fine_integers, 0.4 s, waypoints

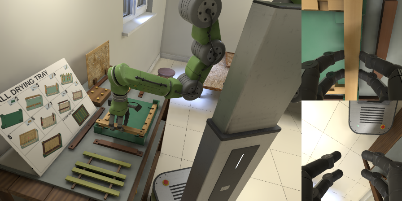R 192 -189 126, 0 0 -100, -7 100 0, 33, tips 18 -25 147, 18 24 147, -18 24 147, -18 -24 147. L 77 465 71, 0 0 -100, -86 52 0, 17, tips 18 16 145, 18 -17 146, -18 -16 145, -18 17 145. Base. Camera -571 573 665, 78 -29 -56, -28 -95 10
19197,-18887,12602,-1107,31369,-40,3334,1842,-2487,14667,1842,2447,14666,-1842,2447,14666,-1842,-2449,14665,7737,46520,7083,-15412,27340,52,1698,1842,1632,14514,1842,-1666,14560,-1842,-1645,14535,-1842,1655,14500,0,0,0

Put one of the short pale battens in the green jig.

19188,-18888,12606,-1106,31374,-32,3290,1842,-2496,14609,1842,2422,14706,-1842,2422,14706,-1842,-2423,14705,7706,46525,6797,-15318,27460,-55,234,1840,-1366,12818,1842,2699,11630,-1842,2591,11707,-1842,-2545,11900,-12,-8,1
